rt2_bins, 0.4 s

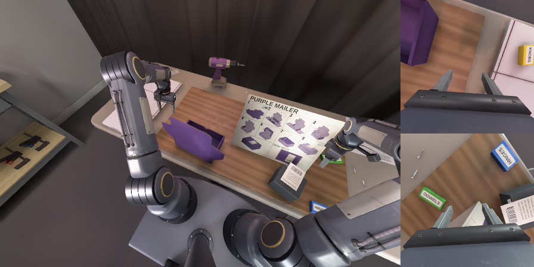R 487 -428 137, -10 -20 -98, -81 58 -3, 70. L 476 434 115, -21 0 -98, -14 99 3, 71. Base. Camera 37 27 761, 48 21 -85, 39 -92 0

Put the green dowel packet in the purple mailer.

0 181 64 106 126 135 247 92 91 206 122 123 132 144 88 128 128 128
